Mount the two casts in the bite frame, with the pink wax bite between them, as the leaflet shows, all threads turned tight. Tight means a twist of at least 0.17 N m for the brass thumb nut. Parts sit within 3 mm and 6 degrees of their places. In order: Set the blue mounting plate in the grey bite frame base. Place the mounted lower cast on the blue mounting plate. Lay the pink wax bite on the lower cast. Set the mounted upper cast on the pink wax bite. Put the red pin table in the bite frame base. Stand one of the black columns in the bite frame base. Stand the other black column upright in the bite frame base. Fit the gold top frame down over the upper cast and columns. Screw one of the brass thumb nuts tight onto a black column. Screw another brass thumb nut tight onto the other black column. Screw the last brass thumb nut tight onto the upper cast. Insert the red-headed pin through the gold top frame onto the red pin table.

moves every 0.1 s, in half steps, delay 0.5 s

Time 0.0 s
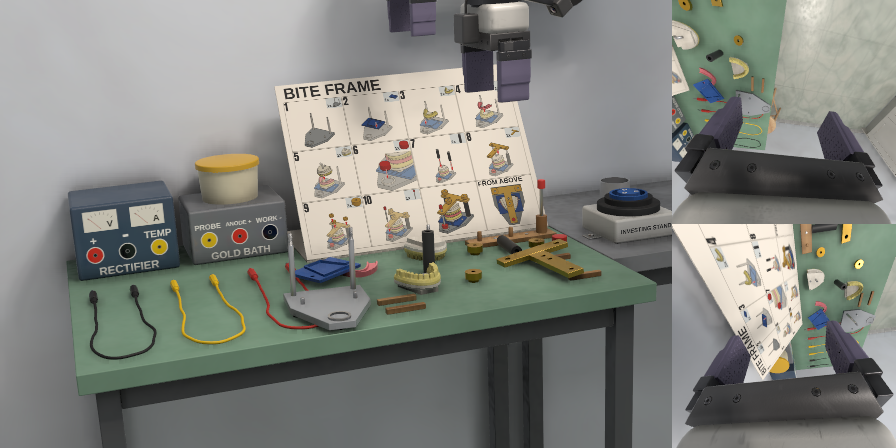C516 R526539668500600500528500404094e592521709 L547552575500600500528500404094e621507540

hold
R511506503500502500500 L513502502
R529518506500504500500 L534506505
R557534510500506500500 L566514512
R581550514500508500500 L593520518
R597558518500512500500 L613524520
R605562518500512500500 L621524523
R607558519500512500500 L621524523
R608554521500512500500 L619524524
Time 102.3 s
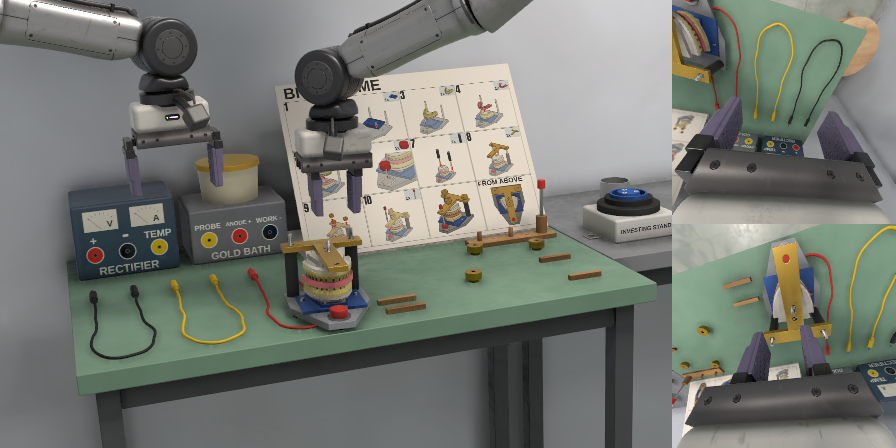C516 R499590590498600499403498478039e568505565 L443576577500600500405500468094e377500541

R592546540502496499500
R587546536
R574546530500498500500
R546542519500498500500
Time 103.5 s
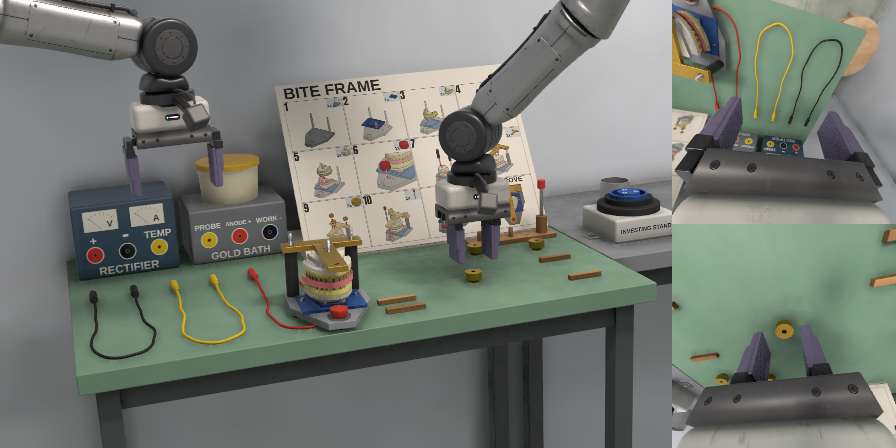C516 R542616609499600500404499472039e589507586 L443576577500600500405500468094e377500541

R500514500
R498528501
R497530502499498498500
R498524501
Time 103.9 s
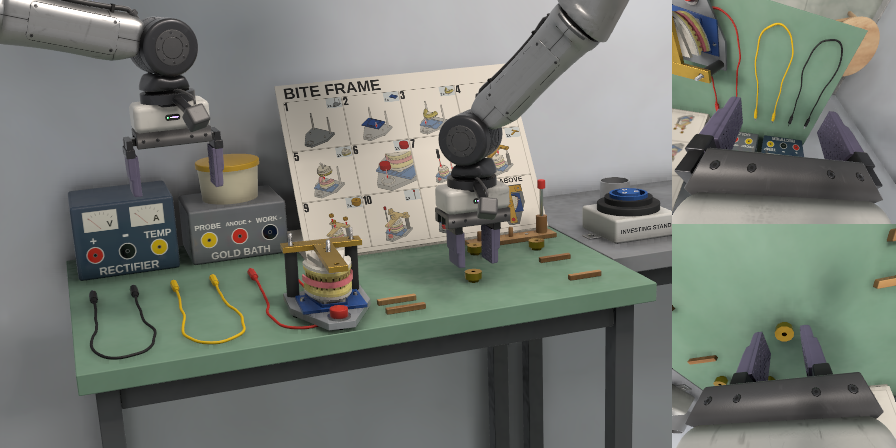C516 R542617609499600500404499472039e589508586 L444576577500600500405500468094e377500541

R500514500500500500500
hold
hold
R500500500500500500476
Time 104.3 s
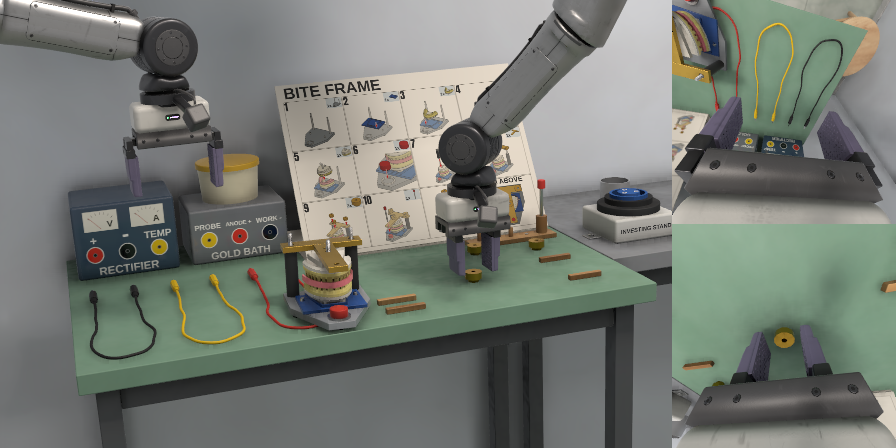C516 R542622609500600500404500472039e586510587 L444576577500600500405500468094e377500541

hold
hold
hold
hold
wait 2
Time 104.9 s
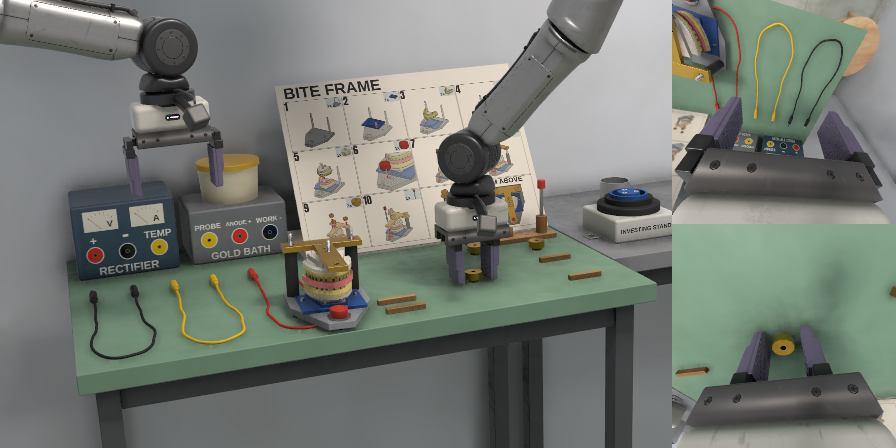C516 R542623609500600500404500472039e585511588 L444576577500600500405500468094e377500541

hold
R495486499500488500500
R486474497500472500500e522492513
R474466492500446500500e525496527
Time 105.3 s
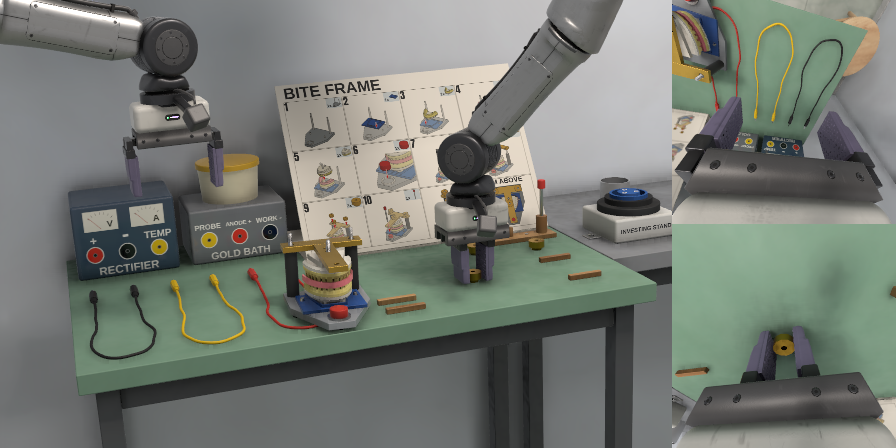C516 R542623609500600500404500472024e585511588 L444576577500600500405500468094e377500541

R462464491500424500500e524502539
R453462489500412500500e519506547
R453462489500408500500
R453462489500408500500
R453462489500410500500
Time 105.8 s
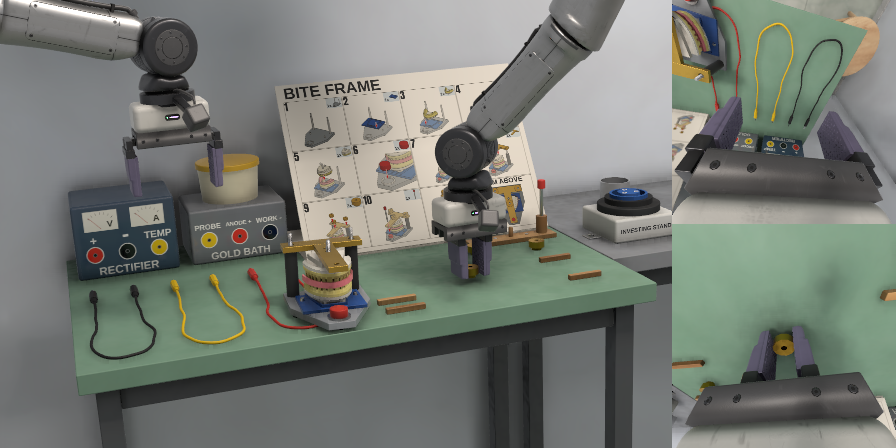C516 R540620608500600500409500458024e589510590 L444576577500600500405500468094e377500541

R454462490498410501500
R454462490498408501500
R454462490500408500500
R453462489500410500500
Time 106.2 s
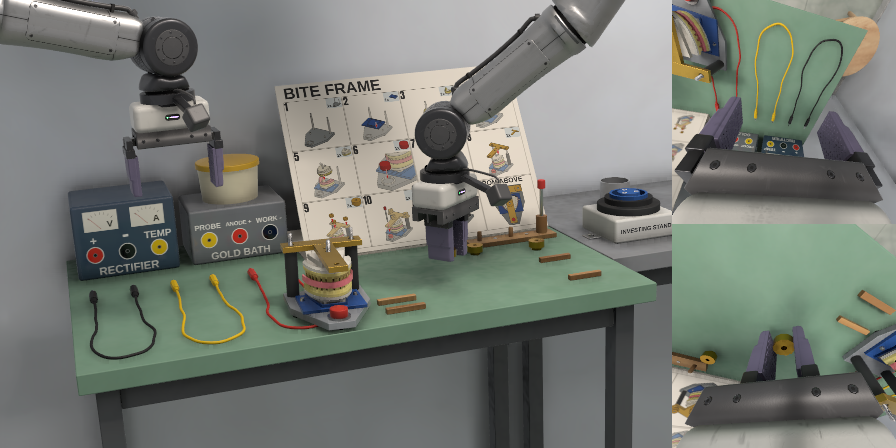C516 R530612606500600500453500412024e591512600 L444576577500600500405500468094e377500541

R452462487500410500500
R453464489500408500500
R453464489500408500500
R454464490498408501500e458520558
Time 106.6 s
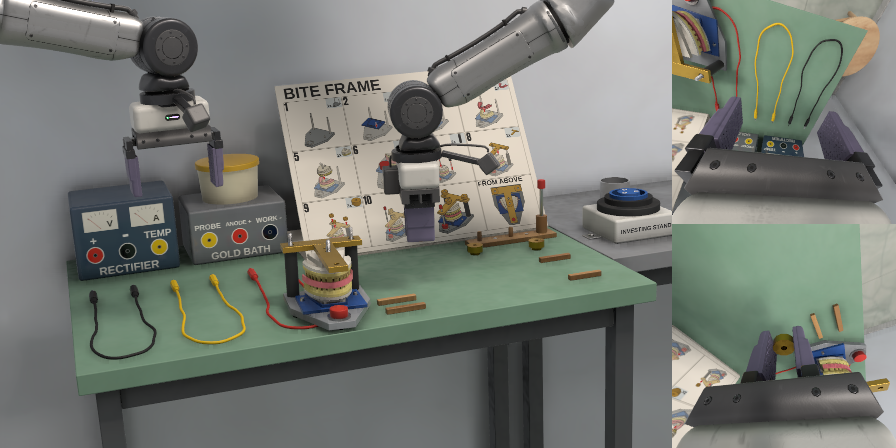C516 R521603604500600500519500402024e590515611 L444576577500600500405500468094e377500540

R456468489500408500500e454518558
R460476492500412500500
R466494490500428500500
R473512493500448500500
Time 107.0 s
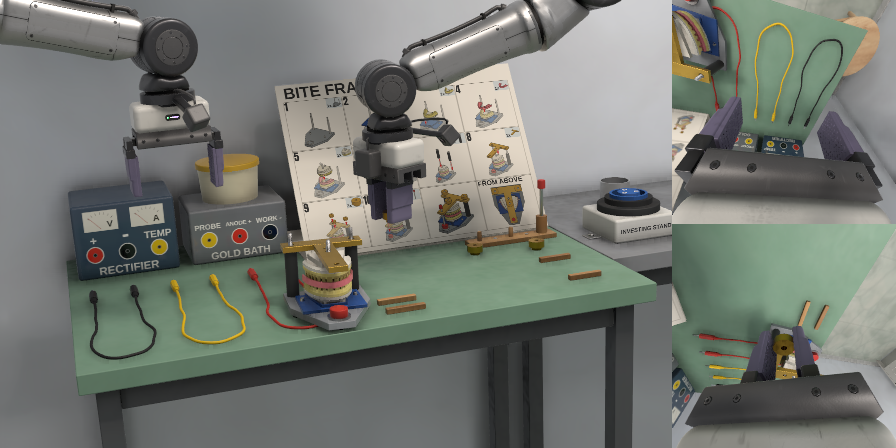C516 R511595601500600500576500435024e583519621 L444576577500600500405500468094e377500540

R484524496500472500500
R492528498
R499524498
R500514500
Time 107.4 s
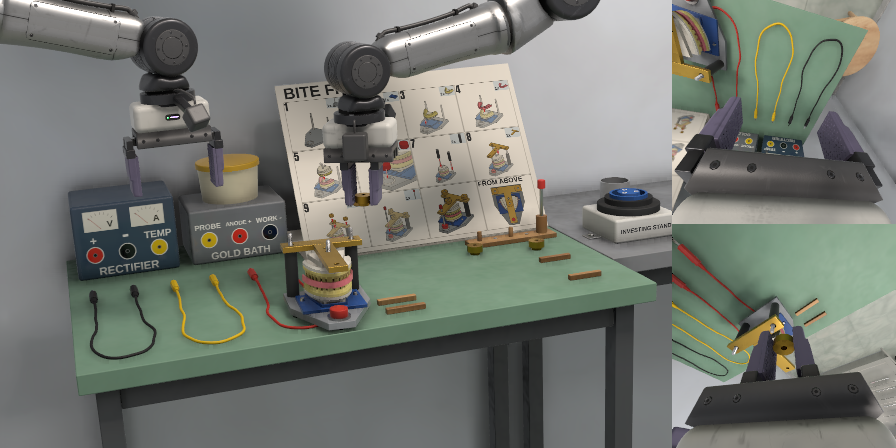C516 R502589599499600500600501495024e573523632 L444576577500600500405500468094e377500541

R500508500
hold
hold
hold
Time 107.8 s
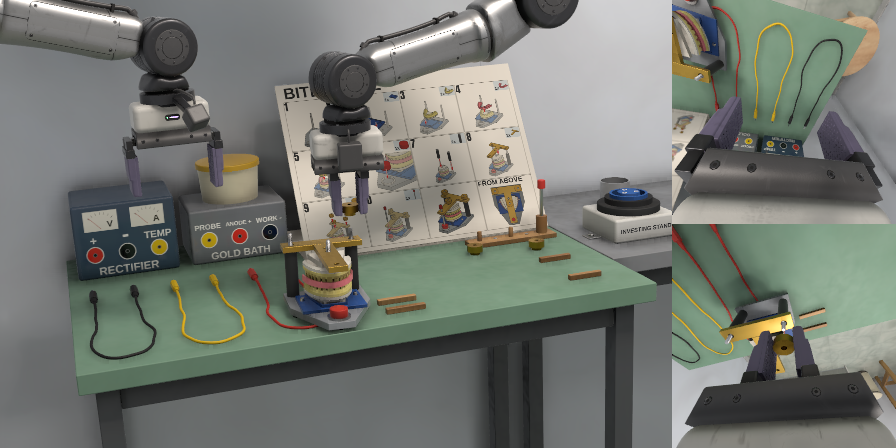C516 R499594598500600500599500513024e569525633 L444576577500600500405500468094e377500541

hold
R498502501
R498502501499500503500
R498506501
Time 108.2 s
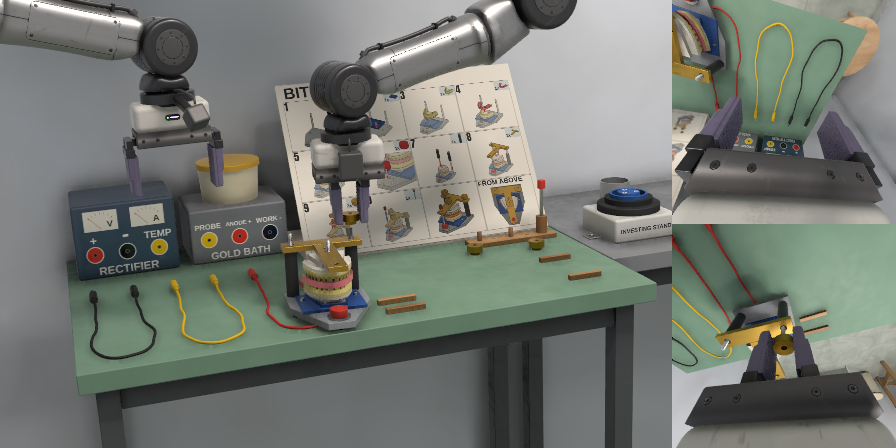C516 R499596598499600500599501513024e569525633 L444576577500600500405500468094e377500541

R501508502
R500510500
R500512500
R500512500
R500512500
R500510500
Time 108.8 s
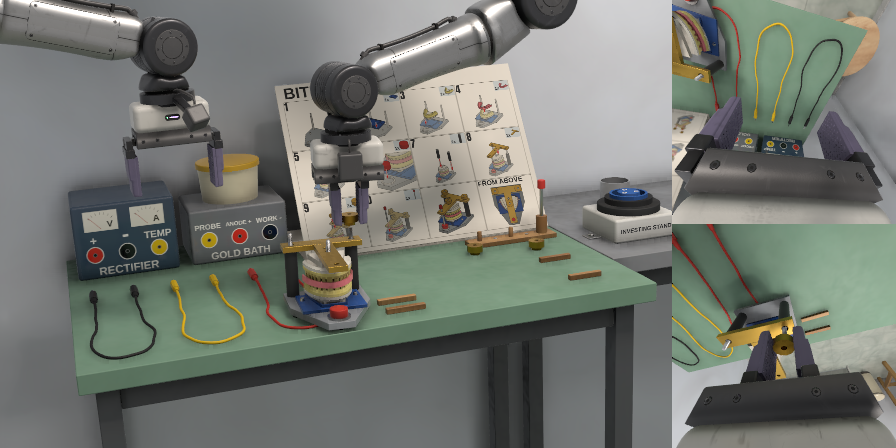C516 R498597598498600500599502513024e569525633 L444576577500600500405500468094e377500541

R500508500
R500506500
R500502500
hold
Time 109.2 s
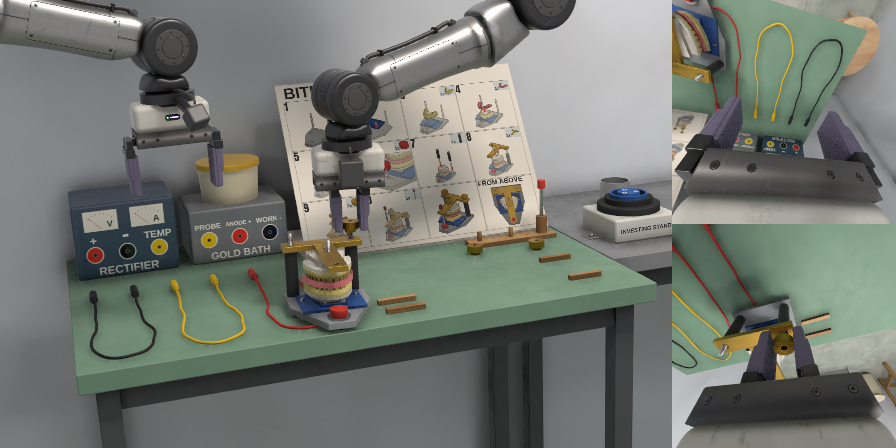C516 R498599598498600500599502513024e568525633 L444576577500600500405500468094e377500541

hold
R500502500500546500500
R500502500499592498500
R502502499497612499500
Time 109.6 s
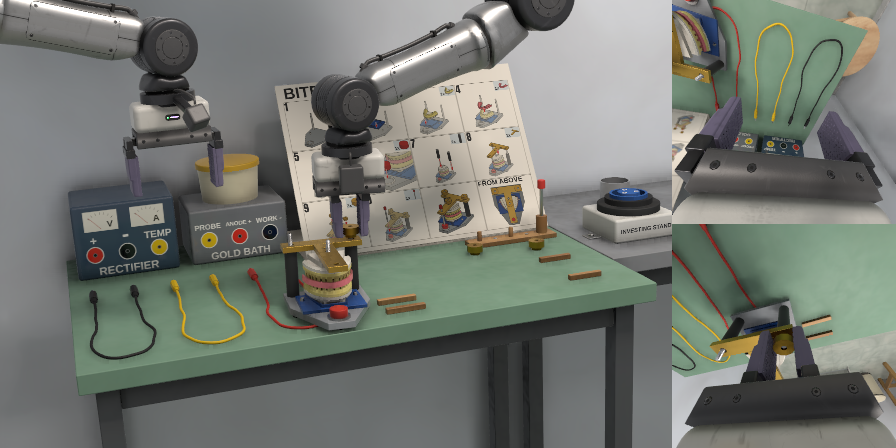C516 R498601598498600500599502513024e567525632 L444576577500600500405500468094e377500541

R500502500498616501500
R500502500500616500500
R500500500500614500500
R500500500498614501500
R500500500498614501490
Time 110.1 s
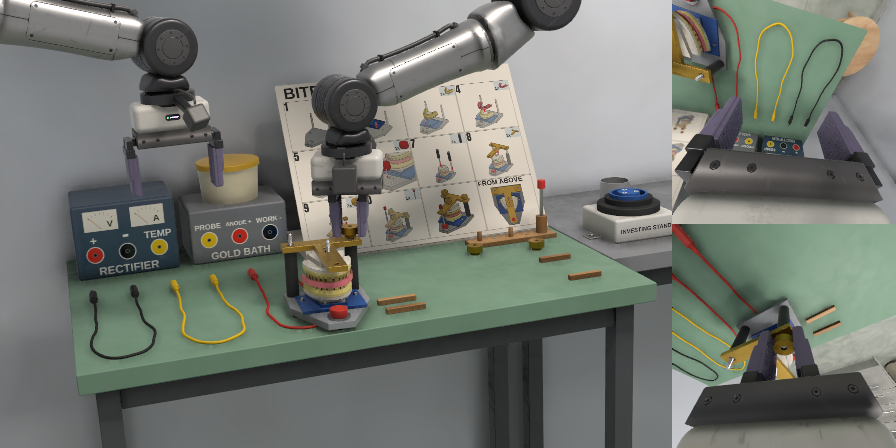C516 R498601598499600500596501471024e571524622 L444576577500600500405500468094e377500541

R500500500497614499500e492484421
R500500500497614499500
R500500500499614498500
R500500500500614500500
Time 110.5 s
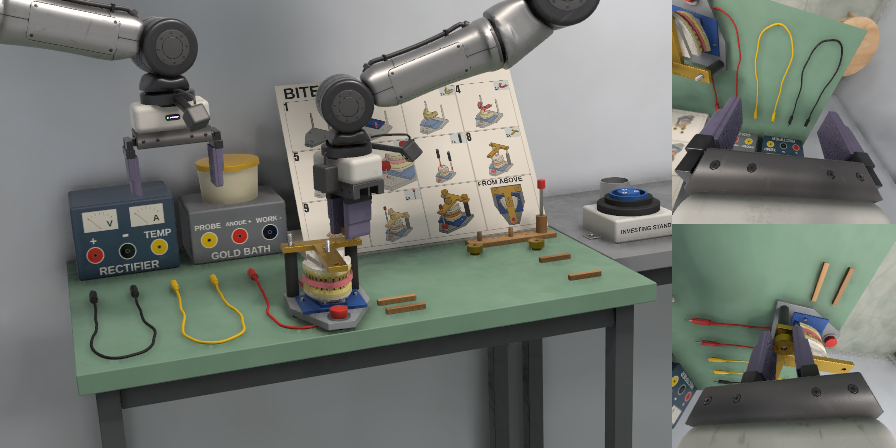C516 R498601598498600500542501409023e574522605 L444576577500600500405500468094e377500541

R500500500500614500500
R500500500498614501500
R500500500498614501500e448468426
R500500500498614501500
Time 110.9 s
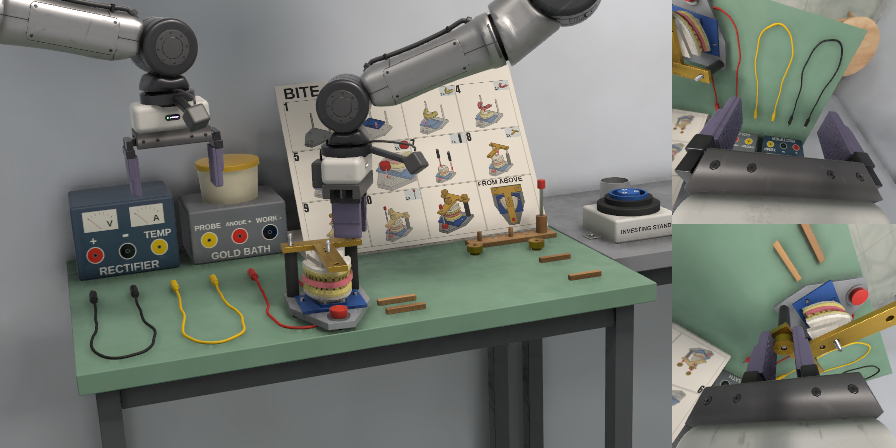C516 R498601598498600500460499408023e571518587 L444576577500600500405500468094e377500541

R500500500499614498500
R498500501499614498510
R500500500498614501500e438470456
R500500500498606501500e472486482
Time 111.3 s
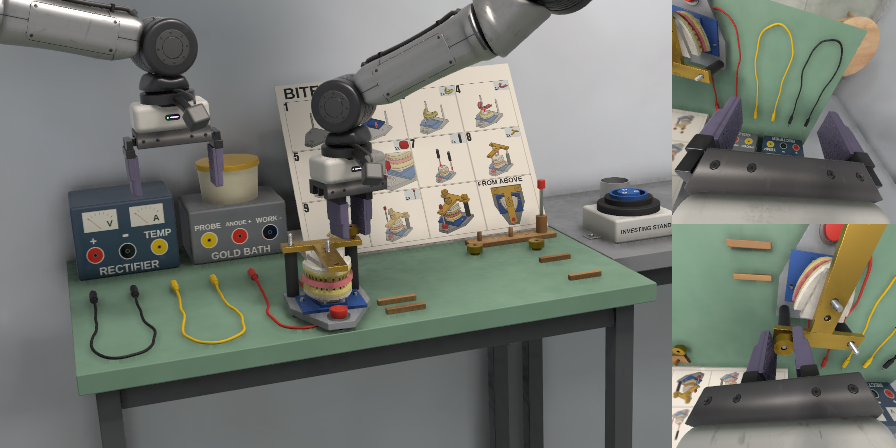C516 R498601598498600500405498469023e562511569 L444576577500600500405500468094e377500541

R500500500499566498500e493498497
R497500499500524500500
hold
hold
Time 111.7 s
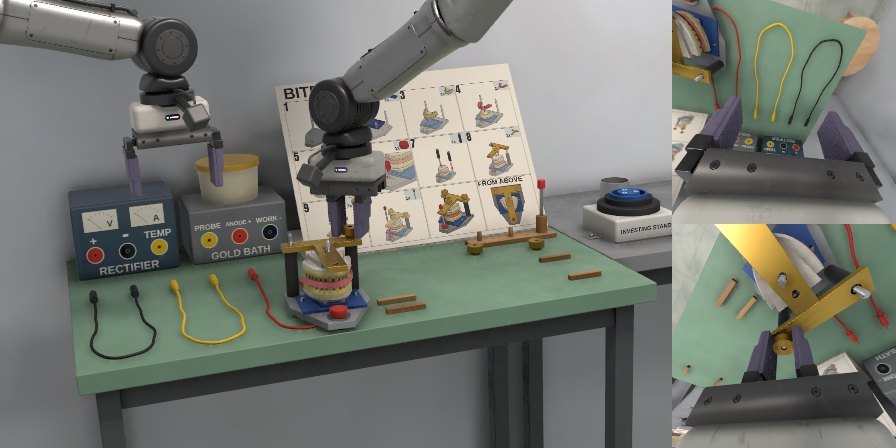C516 R498601598499600500414499551023e547503557 L444576577500600500405500468094e377500541

hold
hold
R501500502501452497500
R501500502501402497500
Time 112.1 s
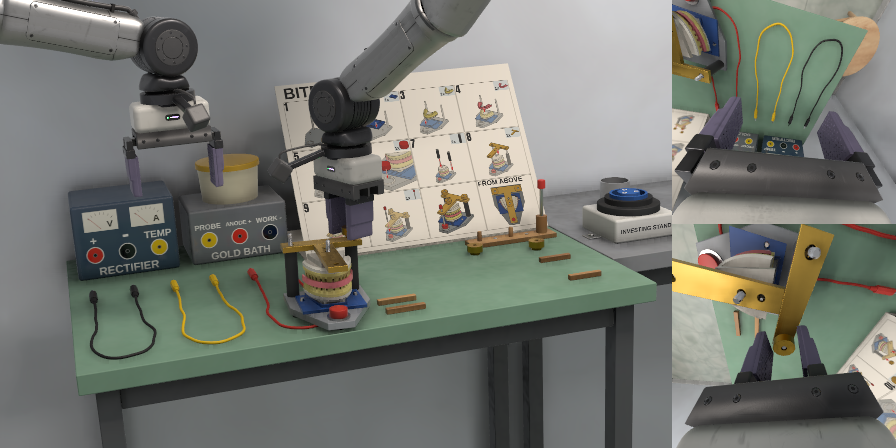C516 R498601598498600500441499581033e546503556 L444576577500600500405500468094e377500541

R504500502501380497500e582544570
R502500499500380500500
R500502500500382500500
R500502500500382500500
